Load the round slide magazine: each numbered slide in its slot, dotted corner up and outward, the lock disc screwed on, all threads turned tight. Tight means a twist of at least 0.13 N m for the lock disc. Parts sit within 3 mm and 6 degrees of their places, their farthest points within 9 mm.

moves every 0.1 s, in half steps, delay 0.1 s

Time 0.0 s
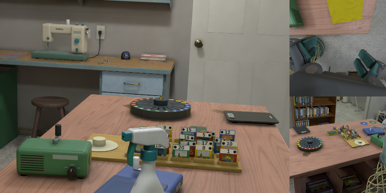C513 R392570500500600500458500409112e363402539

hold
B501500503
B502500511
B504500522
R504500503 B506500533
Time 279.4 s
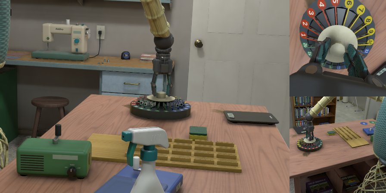C513 R522609753500600500594500534052e481470674

R500500498500398500500
R498500500500398500500
R498500502500396500500
R500500500500398500500e520530465
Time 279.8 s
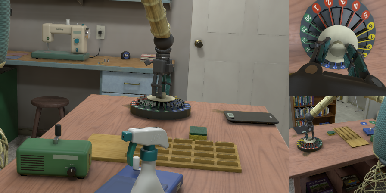C513 R522609753500600500543500590052e485475667

R500500500500398500500
R500500498500398500500
R498500500500398500500
R498502500500436500500
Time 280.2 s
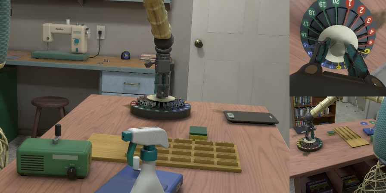C513 R522609753500600500467500595052e489480661

R500500500500490500474e497494506
R500498500500544500500e490480521
R500498502500584500500
R500498502500604500500
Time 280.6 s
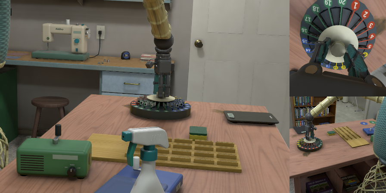C513 R522609753500600500491500600052e487477664

R500500500500608500500e483476528
R500498500500606500500
R498500500500608500500
R500500500500606500500e480478535
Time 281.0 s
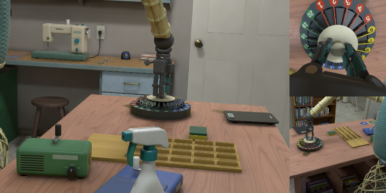C513 R522609753500600500567500575042e483472671

R500500500500608500500
R500500500500606500500
R500500500500606500500
R500500502500606500500e474482536
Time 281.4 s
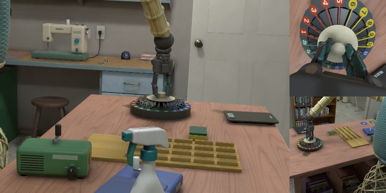C513 R522609753500600500600500502042e478467679

R500498502500606500500
R500498502500606500500
R500498502500606500500
R500498502500608500500
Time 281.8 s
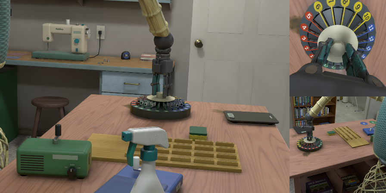C513 R522609753500600500570500428042e471463688

R500498502500606500500
R500498502500606500500
R500498500500606500500e470496536
R500498500500606500500
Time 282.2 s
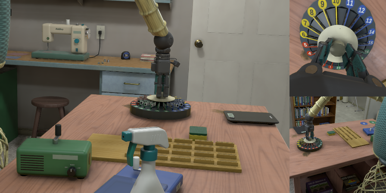C513 R522609753500600500496500400042e464462697

R500498500502606500500
R500498502502600500500
R500498502502594500500e473502528
R500498502502576500500e490500511
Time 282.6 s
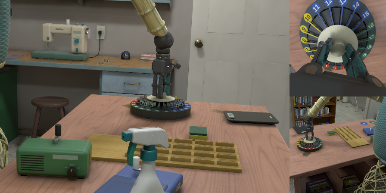C513 R522610753500600500427499431042e457463705

R500498500500540498500
hold
hold
R500498500500488500510e518496479
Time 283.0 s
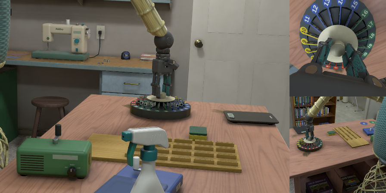C513 R522610753500600499416499445042e456463706

R500498500500472500500e530494464
R500498500500438498500
R500500500500408498500
R498500500500394500500
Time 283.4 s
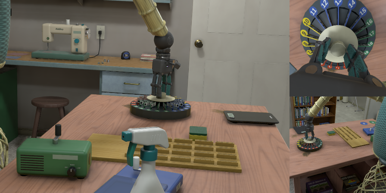C513 R522609753501600500448500415052e463462699

R498500500500392502500
R500500498500394502500
R500500498500394500500
R500500500500394500500e536512453
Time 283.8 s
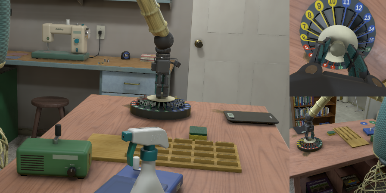C513 R522609753500600500527500404052e470463690

R500500502500392500500
R500500500500392500500
R500500498500394500500
R498500500500392500500
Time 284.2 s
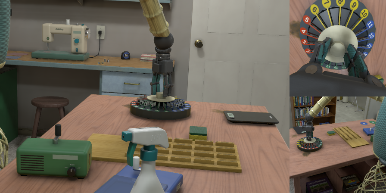C513 R522609753500600500589500454052e477467680

R498500500500394500500e530522456
R498502500500394500500
R500502500500392500500
R500500500500392500500
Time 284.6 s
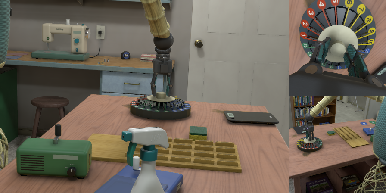C513 R522609753500600500594500534052e483472672

R500500500500392500500
R498498500500392500500e522530465
R500500500500392500500
R500502500500394500500
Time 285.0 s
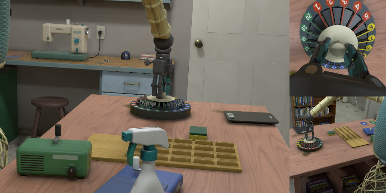C513 R522609753500600500540500592052e487477664

R498500502500392500500
R498500500500394500500e514528474
R500500500500402500500
Re502506498
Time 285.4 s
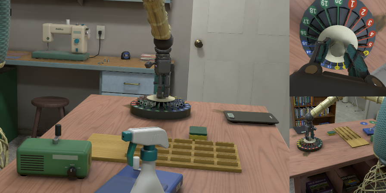C513 R522609753500600500463500593052e490483659

R500500500500504500474
R498496502500540500500
R498500500500560500500
R498500500500568500500
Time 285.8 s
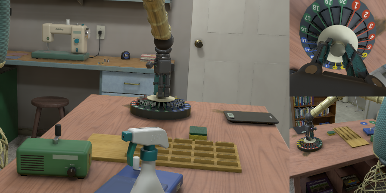C513 R522609753500600500483500599042e489480662

R498500500500570500500
R498500500500570500500
R498500500500568500500
R498500500500566500500e491488515
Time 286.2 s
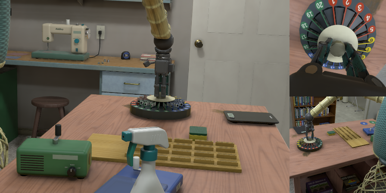C513 R522609753500600500535500594042e486476666

R498500500500568500500
R500500500500568500500
R498500500500568500500
R500500500500568500500
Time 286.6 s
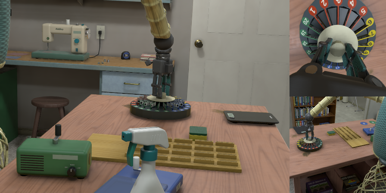C513 R522609753500600500577500564042e484473670

R500500500500568500500
R500500500500568500500
R500500500500568500500e489490518
R500498500500566500500
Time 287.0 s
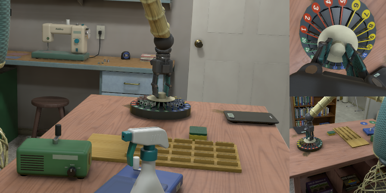C513 R522610753500600500599500516042e481470675

R500498500500566500500
R500498500500568500500
R500498502500568500500
R500498502500568500500
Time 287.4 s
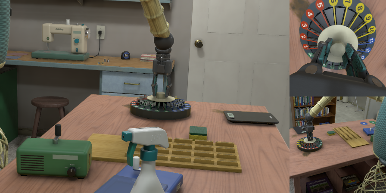C513 R522610753500600500594500465042e477467681

R500498500500566500500
R500498500500568500500
R500498500500568500500
R500498500500568500500
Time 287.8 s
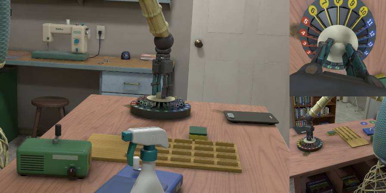C513 R522610753499600500564500423042e473464686

R500498502500568498500e482492523
R500498502500566498500
R500498502500568500500
R500498502500566500500
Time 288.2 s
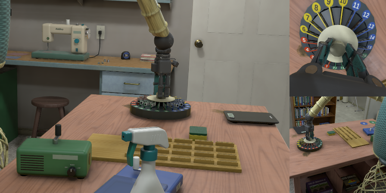C513 R522610753500600500518500402042e469463692

R500498500500568500500
R500498502498568500500
R500498502498568500500e483498519
R500498502498566500500e490498509
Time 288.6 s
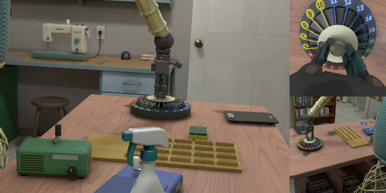C513 R522610753500600500466500406042e465462696

R500498500500568500500e498498502
R500498500500568500500e495500507
R500498500500568500500e497500504
R500498502500566500500e502500498
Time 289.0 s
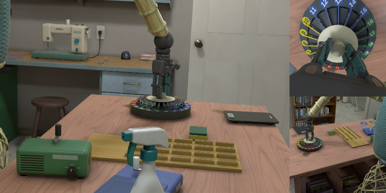C513 R522610753500600500423500436042e464462697

R500498502500562500500e500500500
R500498502500540500500
hold
hold
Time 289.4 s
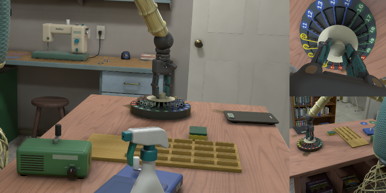C513 R522610753500600500408500462042e463462698

R500498500500486500510
R500498500500470500500
R500498500500438500500
R498500498498408500500e533506461
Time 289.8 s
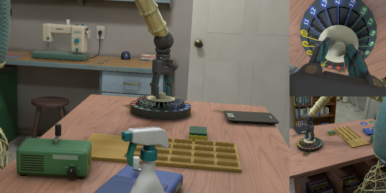C513 R522610753500600500420500440052e466462695

R498500498498396500500
R500500500500394500500
R500500502500394502500
R498500500500392502500
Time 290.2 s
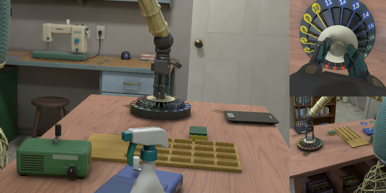C513 R522610753500600500488500401052e473465686

R500500498500394500500
R500500500500396500500e531520459
R498500500500394500500
R500500500500394500500
